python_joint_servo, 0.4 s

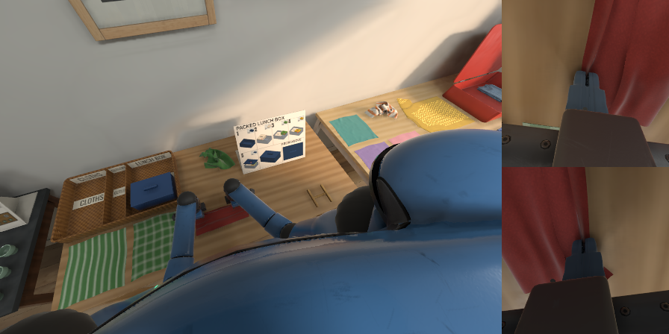R joints -26 2 84 0 -86 -64, 410 -54 773, 1 0 -100, 100 1 1, 2. L joints -13 -1 88 0 -87 -76, 416 138 773, 0 0 -100, -100 -1 0, 2. Torso joints 750. Base. Camera 93 -24 1661, 49 -18 -85, -35 -94 0
right.servo_j([-0.456, 0.039, 1.468, -0.001, -1.500, -1.123])
right.gripper.move(0.002)
left.servo_j([-0.228, -0.022, 1.537, -0.001, -1.512, -1.332])
left.gripper.move(0.002)
torso.move(0.750)
base.move(0.000, 0.000, 0.000)

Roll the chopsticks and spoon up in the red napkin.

right.servo_j([-0.470, 0.007, 1.537, -0.015, -1.512, -1.109])
right.gripper.move(0.001)
left.servo_j([-0.234, -0.058, 1.609, -0.007, -1.519, -1.326])
left.gripper.move(0.001)
